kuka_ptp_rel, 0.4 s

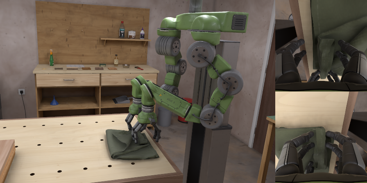R joints -35 -41 49 107 64 -153 -82, 280 -60 936, 1 0 -100, -100 -2 -1, 31, tips 18 -26 145, 18 21 144, -18 20 144, -18 -28 145. L joints -35 -51 58 104 57 -144 -87, 265 71 936, 1 0 -100, 100 2 1, 90, tips 18 53 146, 18 -53 146, -18 -53 146, -18 53 147. Torso joints 793. Base. Camera 609 1152 1478, -25 -93 -25, -97 25 5

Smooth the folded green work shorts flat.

R: PTP_REL {A1 -0.08, A2 -0.85, A3 1.34, A4 -0.20, A5 0.69, A6 -0.80, A7 0.77}
R: GRIP(28.8)
R: SET_index({index_x 0.0, index_y 0.6, index_z 0.9})
R: SET_middle({middle_x 0.0, middle_y 1.7, middle_z 1.1})
R: SET_ring({ring_x 0.0, ring_y -1.3, ring_z 0.5})
L: PTP_REL {A1 0.10, A2 -0.25, A3 0.71, A4 -0.19, A5 0.45, A6 -0.58, A7 0.35}
L: GRIP(91.1)
